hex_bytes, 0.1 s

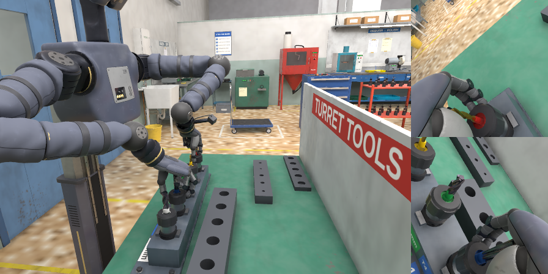R -95 375 684, 0 100 1, 91 0 42, 43, tips 15 17 124, 24 74 125, 6 75 125, -10 43 56, -22 42 51. L -51 374 980, 0 100 0, -20 0 -98, 42, tips 15 -17 124, 24 -74 126, 6 -74 125, -10 -43 56, -22 -41 51. Base. Camera 494, -1 29 96, 100 4 0

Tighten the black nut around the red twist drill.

800800800800800800B4D800800800800800800800800800800800800800800800800800800800800800B71800800800800800800800800800800800800800800800800800800
